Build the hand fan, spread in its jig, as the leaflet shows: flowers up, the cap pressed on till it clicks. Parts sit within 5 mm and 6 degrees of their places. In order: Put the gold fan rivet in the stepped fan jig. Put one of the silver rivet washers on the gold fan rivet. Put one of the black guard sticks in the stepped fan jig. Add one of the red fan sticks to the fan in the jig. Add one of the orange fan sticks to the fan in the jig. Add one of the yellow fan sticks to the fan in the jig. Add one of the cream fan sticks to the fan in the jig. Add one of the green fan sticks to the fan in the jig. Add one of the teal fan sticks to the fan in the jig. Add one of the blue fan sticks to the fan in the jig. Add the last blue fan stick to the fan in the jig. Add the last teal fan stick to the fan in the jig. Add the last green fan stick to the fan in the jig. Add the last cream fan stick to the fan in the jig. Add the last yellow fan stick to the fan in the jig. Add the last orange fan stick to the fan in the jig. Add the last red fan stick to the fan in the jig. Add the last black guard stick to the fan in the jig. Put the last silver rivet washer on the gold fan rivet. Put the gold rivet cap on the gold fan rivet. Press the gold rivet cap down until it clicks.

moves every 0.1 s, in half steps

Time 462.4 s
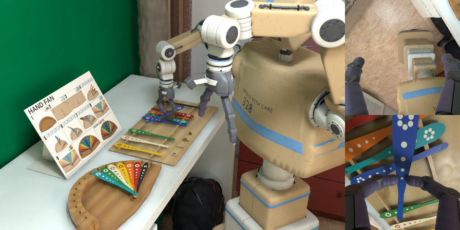C527 R492722680500600501571501429012t500485630i500514630e537628694 L527626484500600500455500590126t500575646i500426647e590563489

R456498377498432500500
R456496377498432500500
R456496377498430500500
R455494372498428500500
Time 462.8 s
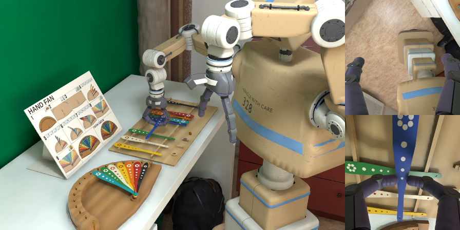C527 R482722654500600500596500473012t500485630i500514630e518632686 L527626484500600500455500590126t500575646i500426647e590563489

R455490372500430500500
R455486374500432500500e402508412
R456484377498432500500e414486408
R456480377498432502500e418468397
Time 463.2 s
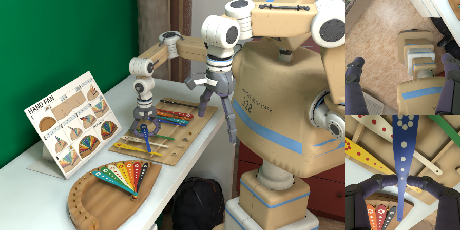C527 R471720626501600500597499526012t500485630i500514630e497634668 L527626484500600500455500590126t500575646i500426647e591563489

R460482381500434502500e430456388 Le494504501
R457484385500434502500e443458385
R458486389500436502500
R463490396500442502500
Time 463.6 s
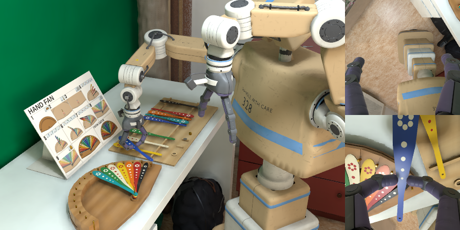C527 R462717601500600500573499568012t500485630i500514630e485626644 L527626484500600500455500590126t500575646i500426647e591563489

R471494412500450502500
R477496431498462500500
R486498455498474500500
R494498475500486502500
